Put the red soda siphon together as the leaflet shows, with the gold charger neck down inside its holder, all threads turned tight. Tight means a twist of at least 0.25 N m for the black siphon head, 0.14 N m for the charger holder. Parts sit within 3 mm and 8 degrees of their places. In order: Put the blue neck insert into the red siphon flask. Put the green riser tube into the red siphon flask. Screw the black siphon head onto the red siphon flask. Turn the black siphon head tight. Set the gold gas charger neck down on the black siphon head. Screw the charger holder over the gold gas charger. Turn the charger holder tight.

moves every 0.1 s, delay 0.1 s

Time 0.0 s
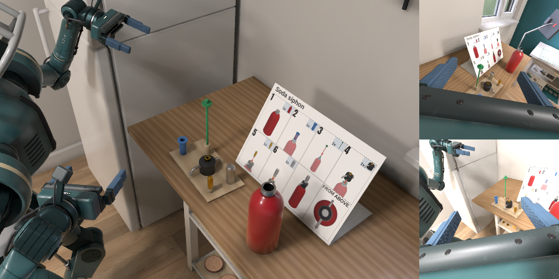C542 R439667414521525594598489481110e380700328 L449666544590526464463500407110e365717577

hold
R500497500 L500497500
R500490500e500491500 L500490500e500490500
R500483500e499482500 L500483500e500483499
R500481500e498479501 L500481500e499481498
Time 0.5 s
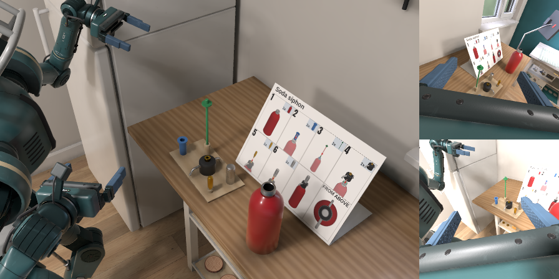C542 R440663414521525594598489481110e380696328 L449662544590526464463500407110e366713577

R500485500e499484500 L500485500e499485499
R500492500e500492500 L500492500e500492500
hold
hold
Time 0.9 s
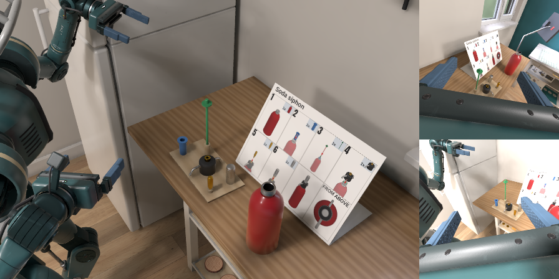C542 R439659414521525594598489481110e380692328 L449658544590526464463500407110e365709577

hold
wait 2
R501500500
R503501500
R505502500500501501500e504502501
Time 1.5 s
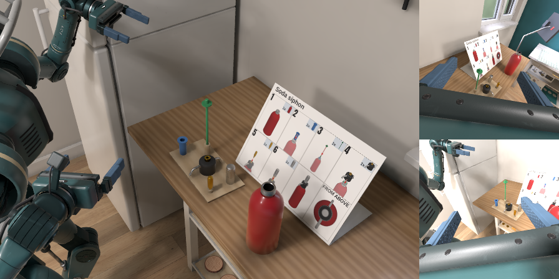C542 R440659414521525594598489481110e380692328 L449658544590526464463500407110e366709577

R507504500e505504501
R509505500500502502500e506504501
R511505501499502502500e508503500
R513506501499503502500e510504502
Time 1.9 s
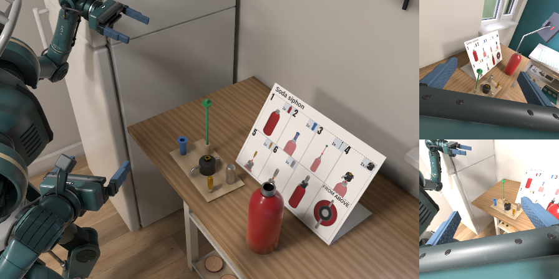C542 R444661414523526594597491479110e383693328 L449658544590526464463500407110e366709577

R515508501499503502500e511505502
R516509501499503503500e512505502
R518510502499503503500e513503502
R520511503498504503500e515503503
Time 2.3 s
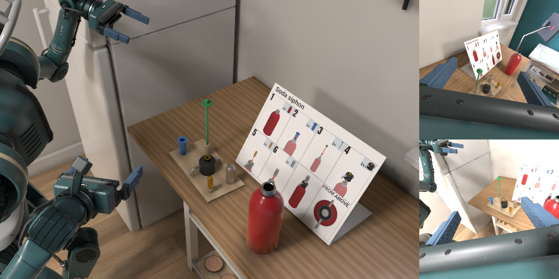C542 R449664415525528593597494475110e387694329 L449658544590526464463500407110e365709577

R522512504497504503500e518503503
R523513505496505503500e519502503
R524515505496505503500e518501503
R524516505496505503500e518501504
